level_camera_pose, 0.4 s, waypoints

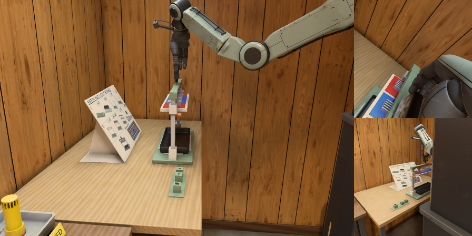R 0 105 1244, 0 100 0, 6 0 100, 55, tips 20 19 148, 27 93 150, 6 93 150, -16 87 145. Base. Camera 489, 0 27 96, 100 -1 0
R500526561500600500506500600055t500500500i500500500m500500500r500500500 B500500500

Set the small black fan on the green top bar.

R500527561503600499506501600041t500512499i500493499m499495499
